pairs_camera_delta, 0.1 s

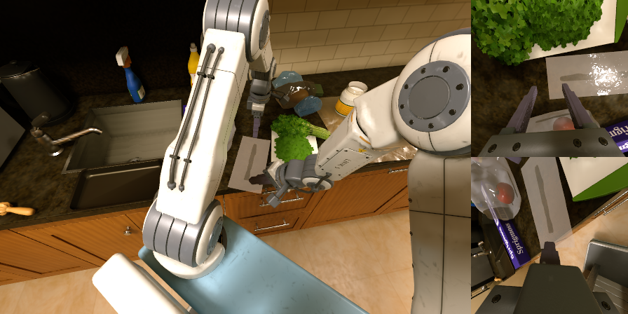R 58 75 648, -51 17 84, 60 77 20, 0. L 82 -109 788, 0 63 78, -22 76 -61, 52. Camera 599, 0 -63 -78

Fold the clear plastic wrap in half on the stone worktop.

R: position x=+0 y=+0 z=+0 | L: position x=+0 y=+4 z=+3
